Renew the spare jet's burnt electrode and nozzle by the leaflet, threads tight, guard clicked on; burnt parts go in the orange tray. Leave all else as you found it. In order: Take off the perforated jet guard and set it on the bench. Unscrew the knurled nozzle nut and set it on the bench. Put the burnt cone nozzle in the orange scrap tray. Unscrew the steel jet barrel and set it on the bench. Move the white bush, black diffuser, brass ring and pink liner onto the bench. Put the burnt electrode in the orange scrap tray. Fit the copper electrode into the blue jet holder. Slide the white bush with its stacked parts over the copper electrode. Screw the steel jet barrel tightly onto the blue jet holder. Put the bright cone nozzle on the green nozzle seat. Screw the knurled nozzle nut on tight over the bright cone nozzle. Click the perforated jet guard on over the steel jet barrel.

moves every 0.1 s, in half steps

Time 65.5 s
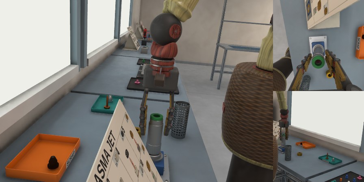C518 R518580407501600501402501521054e573426438

R502486501499622502500
R502486501500606500500
R503490500500562500500
hold
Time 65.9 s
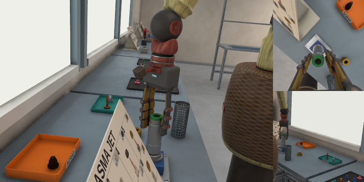C518 R518578407501600500432500574054e573425439

R503498502
hold
R503498502500500500500
R503496502500500500460
R504496501500500500460
R502496501500500500460
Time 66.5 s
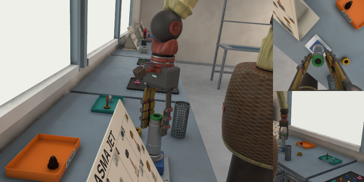C518 R518578407501600500432500574054e573425439

hold
R502496501
R504496501500500500460
R503496502502500501460
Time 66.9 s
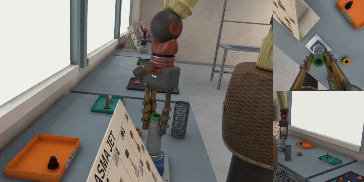C518 R518578407501600500432500574041e573425439

R502496504502500501490
R502496504500498500490
R502496504500464500490
R502496504500416500500
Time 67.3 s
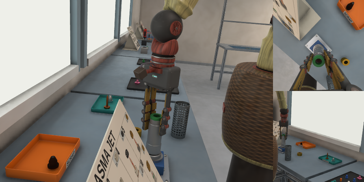C518 R518578407501600501426500567041e573425439

R502496504500386500500
R500496503500378500500
R500496503500376500500
R499496504500376500500
